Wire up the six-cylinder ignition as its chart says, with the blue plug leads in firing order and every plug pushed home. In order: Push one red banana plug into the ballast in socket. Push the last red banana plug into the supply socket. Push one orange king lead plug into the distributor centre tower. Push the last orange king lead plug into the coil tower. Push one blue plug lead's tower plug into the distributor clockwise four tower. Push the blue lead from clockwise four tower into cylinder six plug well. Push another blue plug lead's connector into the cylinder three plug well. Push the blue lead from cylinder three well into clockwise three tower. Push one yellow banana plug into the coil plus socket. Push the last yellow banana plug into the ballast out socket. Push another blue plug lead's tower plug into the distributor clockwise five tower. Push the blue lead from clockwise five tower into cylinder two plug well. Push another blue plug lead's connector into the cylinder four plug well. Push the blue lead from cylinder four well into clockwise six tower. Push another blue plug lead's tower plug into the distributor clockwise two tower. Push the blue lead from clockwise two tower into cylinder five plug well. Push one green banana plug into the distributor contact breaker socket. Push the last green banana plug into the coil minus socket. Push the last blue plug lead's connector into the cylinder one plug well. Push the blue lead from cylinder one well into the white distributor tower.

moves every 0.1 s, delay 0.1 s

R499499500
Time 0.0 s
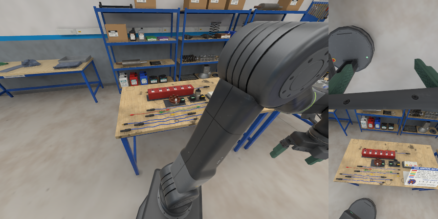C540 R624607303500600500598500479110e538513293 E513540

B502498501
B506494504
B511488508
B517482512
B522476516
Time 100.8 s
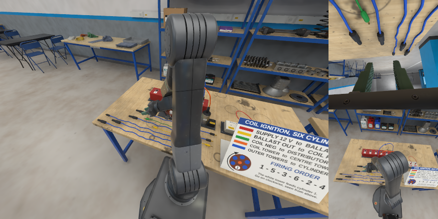C545 R461640383424559528465500406035e512520331 E522544

R486528506
R493516503
R499505501
hold
hold
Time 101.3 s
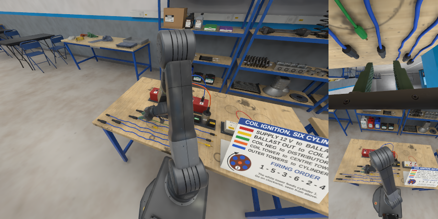C545 R456650385424559528465500406035e508526340 E522544

hold
hold
R501499499
R502499499
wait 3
R493505503
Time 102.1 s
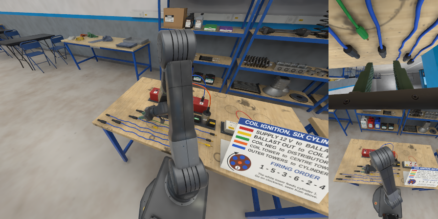C545 R457650386424559528465500406035e509526340 E522544

R485510506500499500500
R479515509
R478516509500499500500
R479515508500499500500
R481513506
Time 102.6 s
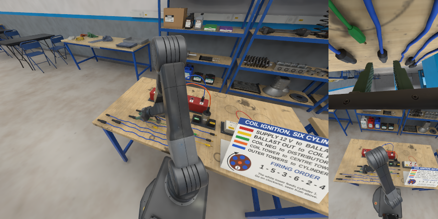C545 R447657390424559527466500406035e501533347 E522544

R486511505
R491507503
R496503501
hold
hold
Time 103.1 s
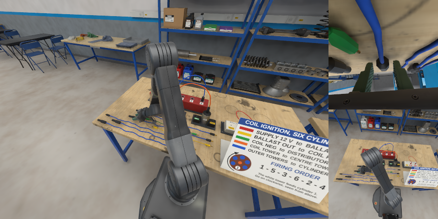C545 R441662392424559527467500406035e498536351 E522544

hold
R500499499500500500465
hold
hold
hold
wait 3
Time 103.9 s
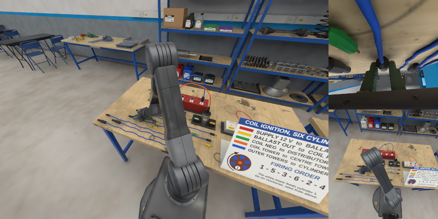C545 R441662392424559527467500406019e497536351 E522544

hold
R501497499
R502493498
R504486498
R506479497
R505481497
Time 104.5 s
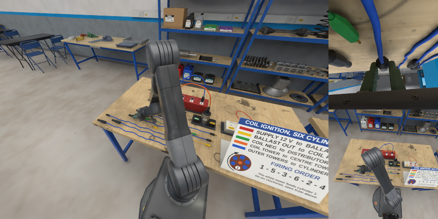C545 R442656391424559527467500406019e499532346 E522544

R503490498
hold
hold
R505498501498500495500
R511496503496500489500
